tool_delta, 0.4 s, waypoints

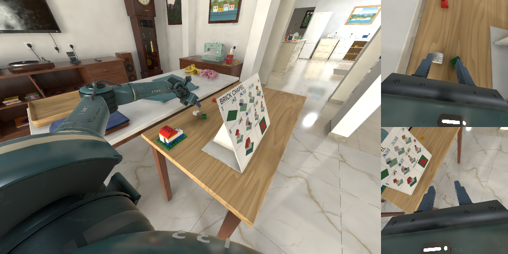R 509 83 103, 11 65 76, 99 1 -14, 45. L 27 350 685, 47 72 51, 73 0 -68, 53. Base. Head 38 37. Camera 1200, 0 61 80, 100 0 0

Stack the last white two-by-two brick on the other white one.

R500500500500499501500 L489482531501514499500 B500500500 E500500
